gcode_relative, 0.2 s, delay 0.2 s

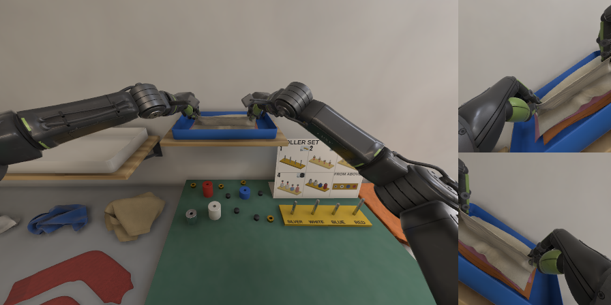R 677 -79 417, 52 21 -83, 83 14 55, 0, tips 14 46 124, 22 52 126, 5 51 126, -12 47 122, -28 49 110. L 679 123 417, 53 -21 -82, -82 14 -56, 0, tips 14 -52 121, 23 -52 126, 3 -48 126, -13 -47 122, -27 -49 109. Base. Head 0 32. Camera 112 0 612, 85 0 -52, 0 -100 0

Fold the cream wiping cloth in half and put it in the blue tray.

T1 G91 G1 X-1.6 Y0.3 Z-1.1
T2 G91 G1 X-1.7 Y0.0 Z-2.0
